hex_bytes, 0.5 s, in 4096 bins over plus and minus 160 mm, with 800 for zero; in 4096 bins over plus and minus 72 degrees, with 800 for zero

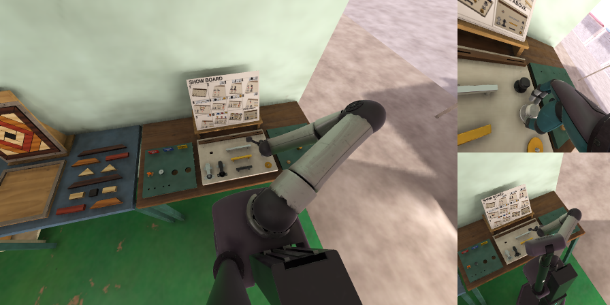R 218 823 482, 0 100 0, 49 0 87, 34, tips 15 21 125, 24 71 125, 6 71 126, -10 40 66, -22 39 59. Base. Head -12 60. Camera 1752, 0 87 50, 100 0 0

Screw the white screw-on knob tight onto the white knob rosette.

8057DE7FA8067FB1B1A607FF80E7FC800800800800800800800800800800800800800800800800800
